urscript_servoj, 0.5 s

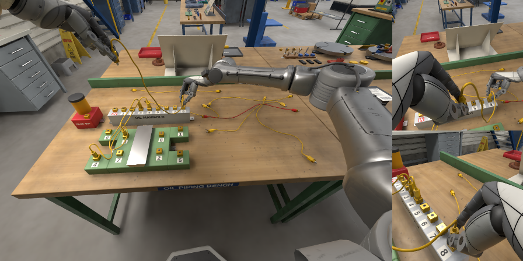R joints 77 49 -76 90 98 -33 31, 734 -44 114, -22 49 -85, 87 49 6, 1, tips 17 39 134, 17 62 136, 7 49 68, -11 47 60. L joints 98 81 -69 127 87 -56 88, 594 143 382, 0 -52 -86, -100 0 0, 1, tips 16 -38 135, 17 -63 136, 7 -49 67, -11 -47 60. Torso joints 684. Base. Head -9 46. Camera 135 -11 534, 69 -11 -72, -15 -99 0
servoj([1.3492, 0.8633, -1.3244, 1.5735, 1.7179, -0.5789, 0.5418]) # right
rq_move(254) # right
set_thumb([0.017, 0.039, 0.134]) # right
set_index([0.017, 0.062, 0.136]) # right
set_middle([0.007, 0.049, 0.068]) # right
set_ring([-0.011, 0.047, 0.060]) # right
servoj([1.7161, 1.4126, -1.2090, 2.2149, 1.5263, -0.9825, 1.5331]) # left
rq_move(251) # left
set_thumb([0.016, -0.038, 0.135]) # left
set_index([0.017, -0.063, 0.136]) # left
set_middle([0.007, -0.049, 0.067]) # left
set_ring([-0.011, -0.047, 0.060]) # left
set_torso([0.684])
set_base([0.000, 0.000, 0.0000])
set_head([-0.1515, 0.8006])

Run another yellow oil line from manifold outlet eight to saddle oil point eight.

servoj([1.3339, 0.8531, -1.3277, 1.5629, 1.7116, -0.5721, 0.5323]) # right
rq_move(255) # right
set_thumb([0.025, 0.074, 0.116]) # right
set_index([0.025, 0.026, 0.116]) # right
servoj([1.7154, 1.4098, -1.2099, 2.2100, 1.5271, -0.9822, 1.5302]) # left
rq_move(255) # left
set_thumb([0.025, -0.057, 0.128]) # left
set_index([0.020, -0.044, 0.129]) # left
set_ring([-0.011, -0.046, 0.060]) # left
set_base([0.000, 0.000, 0.0004])
